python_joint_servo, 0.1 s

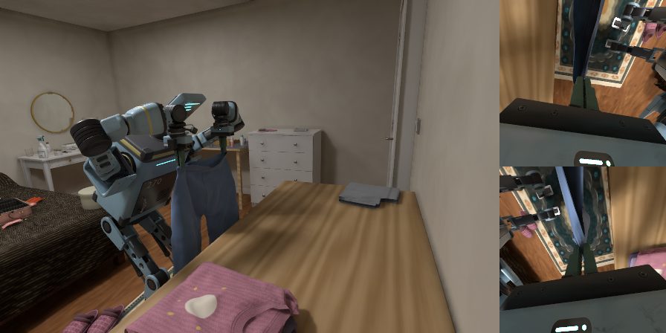R joints 161 41 -95 114 -54 97 164, 393 -165 1085, 1 1 -100, 100 -1 1, 6. L joints 151 41 -82 113 -58 105 168, 394 168 1089, 0 0 -100, -100 0 0, 2. Torso joints 334. Base. Camera 1138 -1019 1333, -44 87 -24, 90 44 -4
right.servo_j([2.817, 0.724, -1.649, 1.994, -0.948, 1.694, 2.868])
right.gripper.move(0.006)
left.servo_j([2.644, 0.718, -1.433, 1.981, -1.009, 1.832, 2.936])
left.gripper.move(0.002)
torso.move(0.334)
base.move(0.000, 0.000, 0.000)

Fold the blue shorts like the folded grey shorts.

right.servo_j([2.817, 0.725, -1.649, 1.994, -0.947, 1.695, 2.867])
right.gripper.move(0.007)
left.servo_j([2.645, 0.718, -1.433, 1.980, -1.008, 1.833, 2.938])
left.gripper.move(0.001)
